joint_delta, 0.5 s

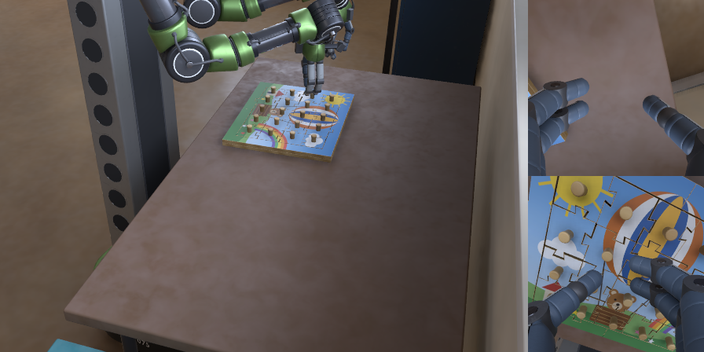R joints -46 13 91 44 -97 105, 343 174 91, -5 3 -100, 64 -76 -6, 25, tips 0 -22 146, 12 20 147, -12 20 147. L joints 31 -18 125 -27 -77 -138, 321 425 91, 0 0 -100, 27 96 0, 50, tips 0 34 145, 12 -33 147, -12 -33 147. Torso joints 660. Base. Camera 928 -1207 852, -38 72 -58, 89 46 0

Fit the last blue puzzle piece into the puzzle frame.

R614711185470484309526t500487500i500512500m500513500 L501499501500500500499t500500500i500500500m500500500 B500500500
